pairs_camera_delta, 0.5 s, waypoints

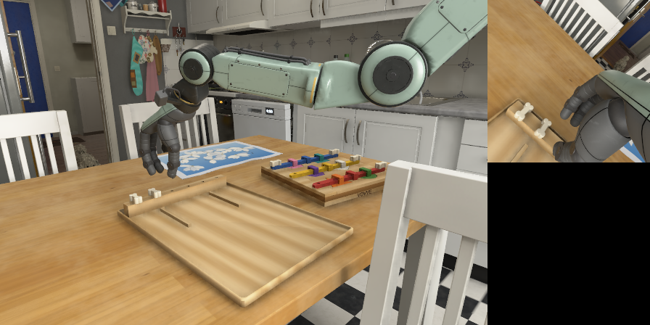R -187 14 764, 2 96 28, -79 -16 59, 36, tips 19 29 148, 31 84 150, 8 84 150, -13 48 79. Camera 321, -2 -96 -28

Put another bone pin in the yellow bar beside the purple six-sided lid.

position x=-22 y=+17 z=-9 rotation rx=+0.1 ry=+5.0 rz=+1.5 thumb thumb_x=+0 thumb_y=+0 thumb_z=+0 middle middle_x=+0 middle_y=+0 middle_z=+0 ring ring_x=+0 ring_y=+0 ring_z=+0
